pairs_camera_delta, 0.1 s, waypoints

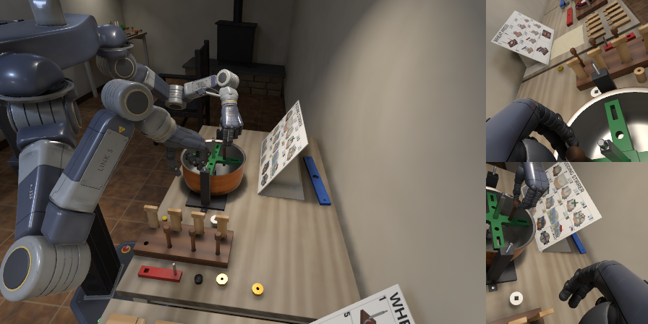R -140 14 632, -6 82 58, 78 -32 54, 40, tips 15 19 124, 23 74 125, 6 74 125, -10 40 66, -21 39 59. L -66 -76 963, -10 84 53, -25 -54 80, 12, tips 15 -31 124, 23 -60 126, 6 -55 125, -10 -42 60, -21 -40 54. Base. Camera 696, 7 -82 -57

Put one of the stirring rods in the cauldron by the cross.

R: position x=+0 y=+0 z=+0 grip=+1 thumb thumb_x=+0 thumb_y=+0 thumb_z=+0 index index_x=+0 index_y=+0 index_z=+0 middle middle_x=+0 middle_y=+0 middle_z=+0 ring ring_x=+0 ring_y=+1 ring_z=-2 little little_x=+0 little_y=+0 little_z=+0 | L: position x=-2 y=+28 z=+20 rotation rx=+0.0 ry=+0.0 rz=-0.1 grip=-12 thumb thumb_x=+1 thumb_y=-5 thumb_z=-1 index index_x=-1 index_y=+4 index_z=-1 middle middle_x=+0 middle_y=+0 middle_z=+1 ring ring_x=+0 ring_y=+0 ring_z=+0 little little_x=+0 little_y=-1 little_z=-1 | base forward=+1 left=+0 turn_left=+0.0
